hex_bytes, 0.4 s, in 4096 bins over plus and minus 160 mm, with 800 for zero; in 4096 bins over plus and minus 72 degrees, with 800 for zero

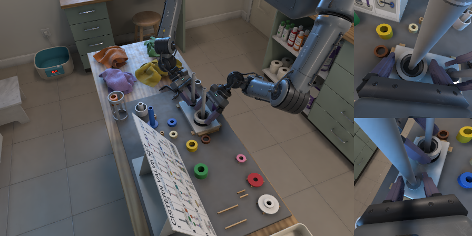R 55 853 918, 56 68 -47, -64 0 -77, 47. L 92 850 815, -66 68 -32, -43 0 90, 88. Base. Camera 1697, -2 73 68, 100 2 0

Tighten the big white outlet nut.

800800800800800800BDC80080080080080080051B800800800
